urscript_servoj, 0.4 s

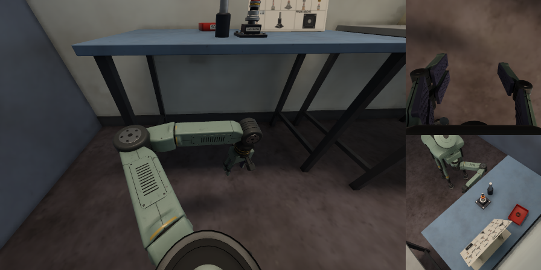R joints -45 95 88 125 91 90 75, 628 -108 329, 11 4 -99, 43 -90 1, 70. Torso joints 127. Base. Camera 240 7 864, 75 7 -66, 9 -100 0
servoj([-0.7929, 1.6509, 1.5321, 2.1842, 1.5959, 1.5737, 1.3026])
rq_move(106)
set_torso([0.127])
set_base([0.000, 0.000, 0.0000])

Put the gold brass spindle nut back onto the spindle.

servoj([-0.8419, 1.5881, 1.6950, 2.0571, 1.7967, 1.4483, 1.5314])
